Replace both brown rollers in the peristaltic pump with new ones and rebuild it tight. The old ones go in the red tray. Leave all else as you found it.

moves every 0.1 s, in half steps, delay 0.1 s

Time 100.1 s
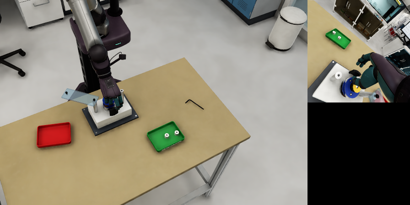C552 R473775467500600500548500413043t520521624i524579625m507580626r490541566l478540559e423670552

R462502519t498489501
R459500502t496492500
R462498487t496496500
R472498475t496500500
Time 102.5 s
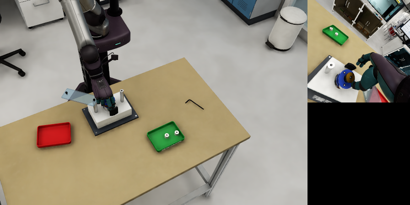C552 R466775462500600500548500412052t512512624i524579625m507580626r490541566l478540559e417672550

R537498489t502505500e527500482
R540498503t504505500e530494493
R538498518t506504500e531490503
R531500531t508501500e527486515
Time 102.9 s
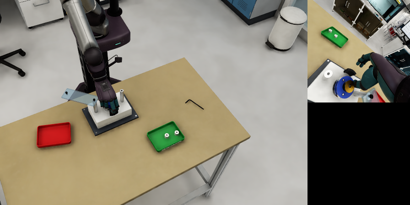C552 R471774461500600500549500413045t510519624i524579625m507580626r490541566l478540559e420672548

R517500542e518484524
R500500545t507493501e507486530
R483502542t504490501e497488531
R470502533t501489501
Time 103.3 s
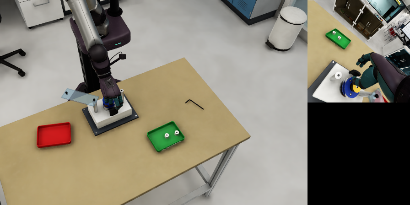C552 R473774467500600500548500413043t520521624i524579625m507580626r490541566l478540559e422670552

R460502520t498489501
R463500509t495491501
R473498501t495496500
Rt495499500
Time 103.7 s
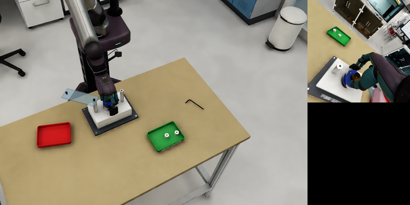C552 R468774469500600500548500412055t517509625i524579625m507580626r490541566l478540559e419670554

Rt498503500
Rt499505500
hold
hold
R493500493
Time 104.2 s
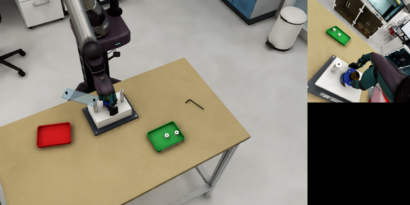C552 R467774469500600500548500412052t515513625i524579625m507580626r490541566l478540559e419670555

R484500482
R484498470t500503500
R491498463t499504499
R508498463t500505499
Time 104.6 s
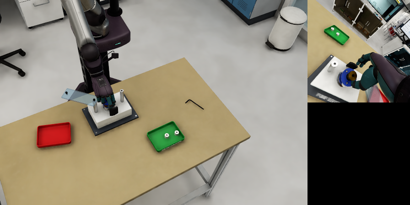C552 R465774465500600500548500412052t514512625i524579625m507580626r490541566l478540559e417671552

R523498469
R532498482t502504500
R538498496t503503500
R540498511t505503500
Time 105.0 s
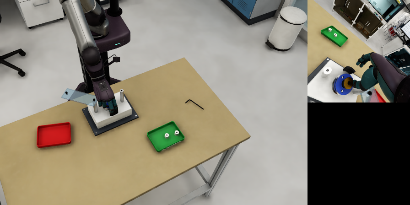C552 R469774461499600500548500413049t511516624i524579625m507580626r490541566l478540559e419672548

R535500524
R524500538t507498501
R509500545t507495501
R492502545t505491502
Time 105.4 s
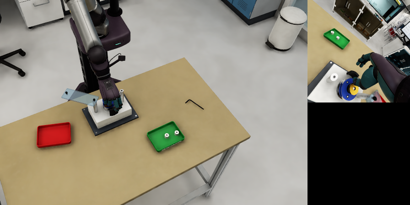C552 R474774465499600500549500413042t517523623i524579625m507580626r490541566l478540559e423670550

R476502538t502489501
R466502526t499489501
R459500510t496492500
R460498494t496496500
